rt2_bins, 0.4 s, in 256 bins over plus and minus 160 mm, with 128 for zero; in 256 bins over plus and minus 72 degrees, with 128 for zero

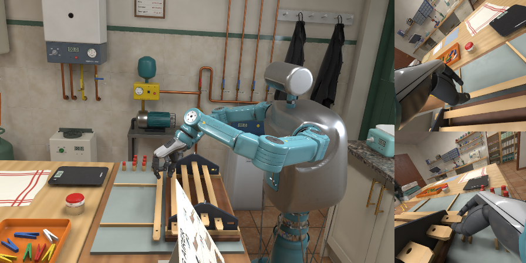R 590 -14 926, 0 88 -47, 100 1 0, 8, tips 15 30 124, 15 62 125, 7 43 68. L 626 278 1015, -1 0 -100, -94 -34 1, 14, tips 15 -26 125, 15 -67 125, 6 -44 74. Base. Camera 626 1317 1516, -10 -95 -31, -99 8 6

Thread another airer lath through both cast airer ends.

0 128 129 128 128 128 128 255 128 131 128 128 125 128 128 128 125 128 128 128 128 128 128 217 128 128 128 128 128 128 128 128 128 128 128 128
